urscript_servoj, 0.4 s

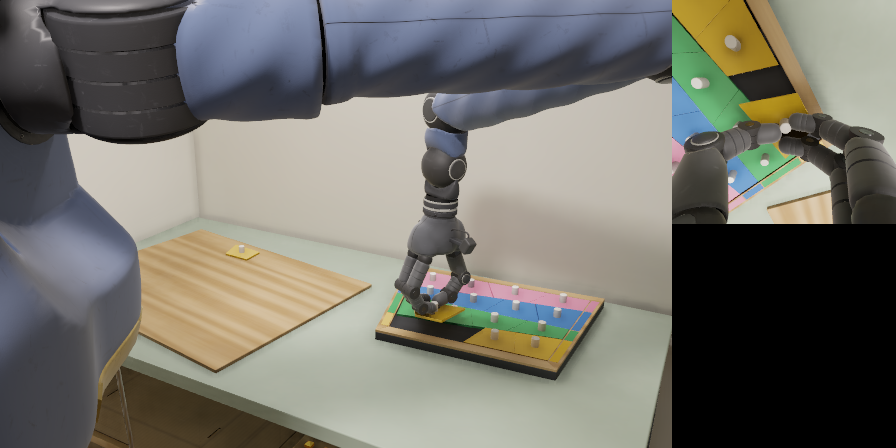R joints 103 74 -123 111 -70 -1 0, 581 -551 57, -4 4 -100, -58 82 5, 1, tips 0 -14 158, 15 14 161, -15 5 157. Torso joints 763. Base. Camera -517 -470 600, 94 8 -33, 8 -100 0
servoj([1.8006, 1.2983, -2.1478, 1.9453, -1.2274, -0.0257, 0.0025])
rq_move(253)
set_thumb([0.000, -0.014, 0.158])
set_index([0.015, 0.014, 0.161])
set_middle([-0.015, 0.005, 0.157])
set_torso([0.763])
set_base([0.000, 0.000, 0.0000])

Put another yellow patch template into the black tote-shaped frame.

servoj([1.7911, 1.3390, -2.1465, 1.9175, -1.2381, -0.0331, -0.0719])
rq_move(255)
set_thumb([0.000, -0.009, 0.155])
set_index([0.015, 0.007, 0.158])
set_middle([-0.015, 0.005, 0.158])
set_base([0.000, 0.000, -0.0002])
